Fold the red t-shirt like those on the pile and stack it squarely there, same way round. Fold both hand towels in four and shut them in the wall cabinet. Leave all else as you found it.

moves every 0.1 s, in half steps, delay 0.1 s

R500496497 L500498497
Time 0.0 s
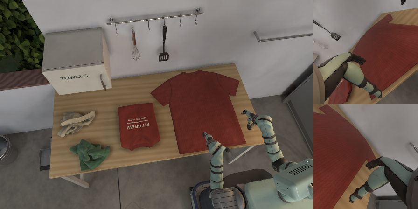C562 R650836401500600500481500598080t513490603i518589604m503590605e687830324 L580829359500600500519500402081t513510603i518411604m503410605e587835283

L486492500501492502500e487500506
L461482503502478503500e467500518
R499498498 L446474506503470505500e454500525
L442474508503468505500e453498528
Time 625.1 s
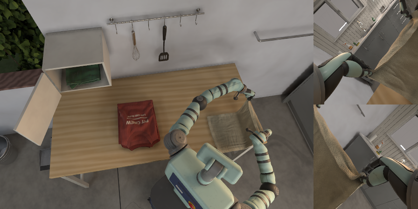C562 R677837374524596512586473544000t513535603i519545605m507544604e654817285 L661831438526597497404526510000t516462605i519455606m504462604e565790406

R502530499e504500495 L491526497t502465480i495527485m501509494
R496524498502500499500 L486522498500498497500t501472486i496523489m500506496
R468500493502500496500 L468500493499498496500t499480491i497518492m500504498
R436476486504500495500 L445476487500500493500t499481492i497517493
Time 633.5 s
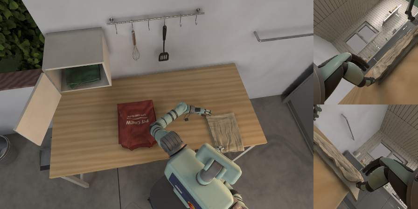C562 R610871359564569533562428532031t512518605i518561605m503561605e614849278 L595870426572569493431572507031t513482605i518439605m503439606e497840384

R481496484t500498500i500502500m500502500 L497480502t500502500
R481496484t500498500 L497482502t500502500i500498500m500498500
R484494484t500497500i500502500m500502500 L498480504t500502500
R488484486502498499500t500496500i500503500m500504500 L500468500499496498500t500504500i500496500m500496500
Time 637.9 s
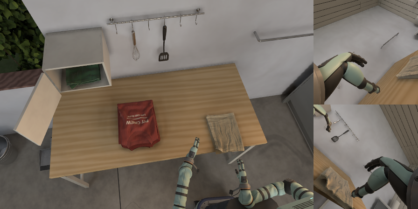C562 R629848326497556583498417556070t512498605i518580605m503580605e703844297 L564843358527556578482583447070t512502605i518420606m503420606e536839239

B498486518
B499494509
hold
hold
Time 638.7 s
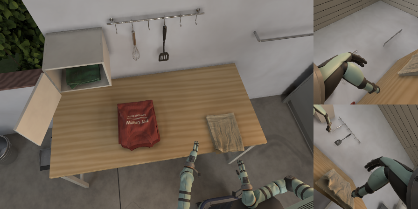C562 R629848326493556583495417556070t512498605i518580605m503580605e705844299 L563843354524556580485583447070t512502605i518420606m503420606e540839235

R533516519505492504500i500502500m500502500 L553518482504476499500t500501500i500498500
R539518521505492504500t500499500 L561522479504472499500e522516487
R539518521505492504500t500498500i500502500m500502500 L561522479506470501500t500502500i500498500m500498500e549534486
R539520521505492504500t500499500 L561522479507470500500
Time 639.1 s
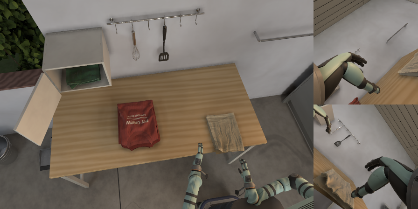C562 R636852330488553584494415553072t512497605i518582605m503582605e715841304 L573847351510553584494585447073t512503605i518418606m503418606e546843232

R539518521505492504500t500498500i500501500m501502500 L561522479506472498500i500498500
R539518521505490504500 L561522479504472499500
R538518523505490504500i500501500m500502500e536474521 L561524479506470501500t501501500m500498500
R536518521505492504500i500501500e533474519 L561524482506470501500e602528490
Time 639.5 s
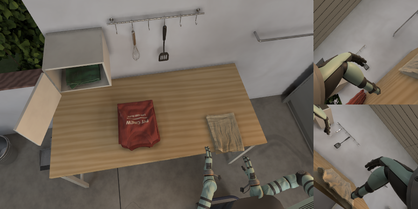C562 R644856335480549585493413549076t512494605i518583605m504584605e724835308 L585853347490549586506587451076t512505605i518416606m503417606e569853228

R535520522505492504500e529478514 L559524483504474499500e568514504
R523524526505494504500 L555528491506492498500e522504514
R508532529504494502500 L549534500507512495500e495502518
R501534529504494502500e499502498 L543540506505520497500e484500523
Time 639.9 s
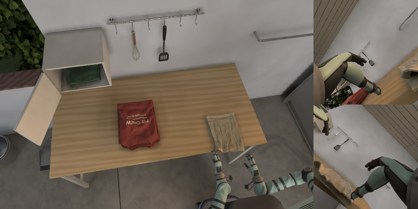C562 R650862340474545585493411545077t512494605i518585605m503585605e728832310 L598859345481546587512589456078t513506605i518416606m503415606e577855230

R501534529502494503500e500508490 L543542506505520497500
R502532528502494503500e499510488 L546538507505520497500
R502532528505494504500e496512488 L548538506505520497500
R502534528505494504500e495514486 L548540506504520495500
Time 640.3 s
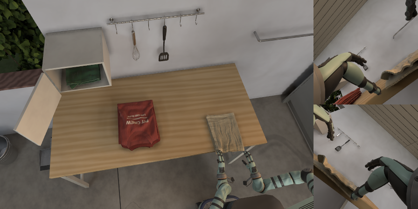C562 R650870347469542585493410542077t512494605i518585605m503585605e728834308 L608869346495542591509590458078t513506605i518416606m503415606e573855237

R502532528502494503500e495514486 L542536507505520497500
R501518529e496512491 L522522514
R496508529e494508495 L505508521
R495502528 L497502524499502498500
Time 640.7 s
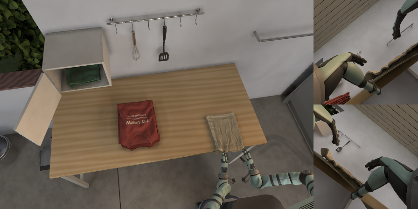C562 R650875353465540585494409540077t512494605i518584605m503585605e727836305 L615875349505539592506592460078t513506605i518416606m503415606e572855244

R496500525 L496502522
R497498517 L496500512
hold
L499496498
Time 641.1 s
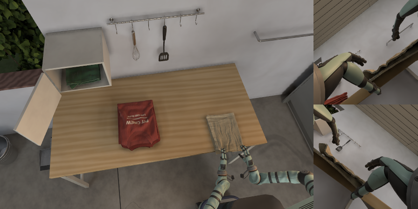C562 R649876359465540585494409540077t512494605i518584605m503585605e725836306 L615876353506540592506591460078t513506605i518416606m503415606e572854248

hold
R500498497
hold
R499498498 L499498498
R498498497
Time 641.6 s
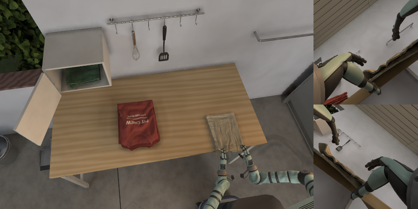C562 R649876359465540585494409540077t512494605i518584605m503585605e725836306 L615876353506540591506591460078t513506605i518416606m503415606e572854248

L499498498
hold
hold
R499502508 L498504511
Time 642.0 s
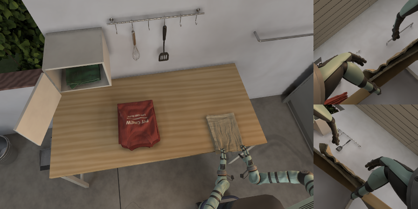C562 R649877359465540585494409540077t512494605i518584605m503585605e725837306 L614876353506540591506591460078t513506605i518416606m503415606e572854248

R497508519 L496508522
R495510521 L495510528
R497510519 L495512528
R498514511 L499514516
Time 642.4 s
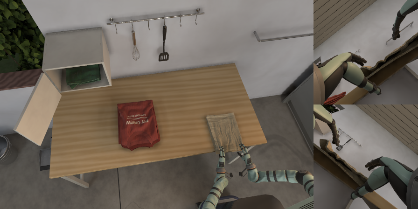C562 R648879363465540585494409540077t512494605i518584605m503585605e722837307 L614879359506540592506591460078t513506605i518416606m503415606e573854253

R498516501 L500516503
R500518497 L499518496
R500520497 L500518497
R500520497 L500520500
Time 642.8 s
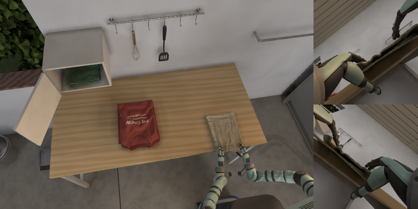C562 R648884364465540585494409540077t512494605i518584605m503585605e718839305 L613884360506540592506591460078t513506605i518416606m503415606e575853257

R500518497 L500520497
R499510496 L500510493
R501502494 L502502489i499500500m500500499
R503498493 L502498486
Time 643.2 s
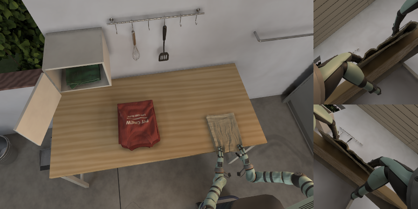C562 R648887363465540585494409540078t512494605i518585605m503585605e716840304 L613887359506540592506591460078t513506605i518415606m503415606e576853258

R501496492e506506491 L502496486
R501496492 L501496487
R503498493 L502496489m501501500
hold
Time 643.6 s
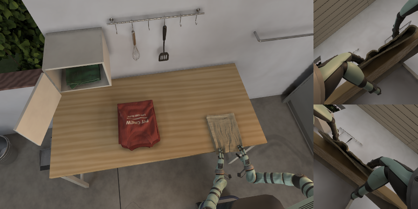C562 R648887362465540585494409540078t512494605i518585605m503585605e718841302 L614887356506540591506591460078t513506605i517415605m503415605e575854255

R500496497 L500498497
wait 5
R499496498
hold
hold
hold
R500480503 L501482502
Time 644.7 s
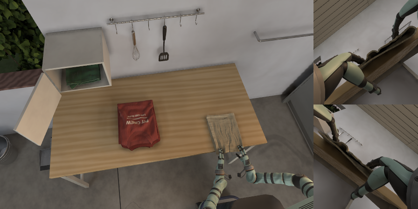C562 R648887362465540585494409540078t512494605i518585605m503585605e718841302 L614887356506540591506591460078t513506605i517415605m504415605e575854255

R499468506 L503470508
R500478510 L500478514
R499496513 L497494519
R499508508 L498506514
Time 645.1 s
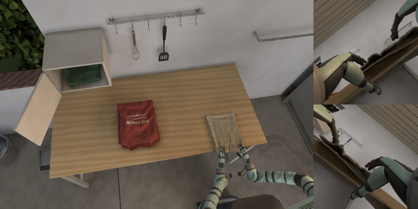C562 R648883364465540585494409540078t512494605i518585605m503585605e719840304 L614883359506540591506591460078t513506605i517415605m504416605e575853256

R498512501 L501512504
R500514497 L500514497
R499512496 L499512496
R500506493 L498506494
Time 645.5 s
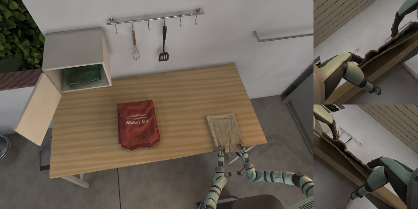C562 R648886365465540585494409540078t512494605i518585605m503585605e717841303 L614887360506540591506591460078t513506605i517415605m504416605e577853259

R501502492 L498500490m499500500
R501498492 L500498486
R503496491 L500498486
R502496489 L498498487
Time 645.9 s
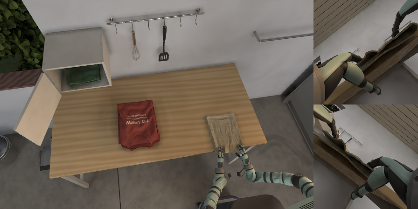C562 R648887363465540585494409540078t512494605i518585605m503585605e717841302 L614887358506540591506591460078t513506605i517415605m503415605e576854257

R501496492 L498496487m500501501
R501486494506500501500 L499486491504500502500e492498499
R500476497508500501500 L499476496508500501500e492498503
R499472498508500501500 L502470499510500500500e494498502
